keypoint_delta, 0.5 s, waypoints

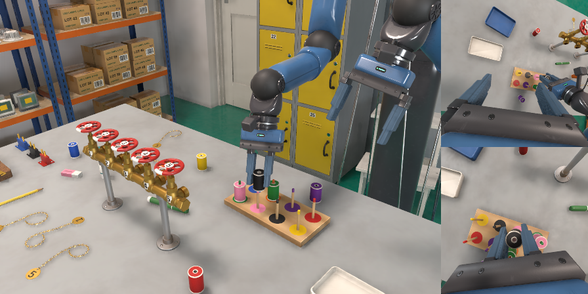R 68 503 778, -13 91 -39, -95 0 30, 29. L 243 318 667, -39 90 -17, -72 -19 67, 94. Base. Camera 606, -2 47 88, 100 4 0

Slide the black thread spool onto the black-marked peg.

R535499461500500505516500492 L499500501 B500500500
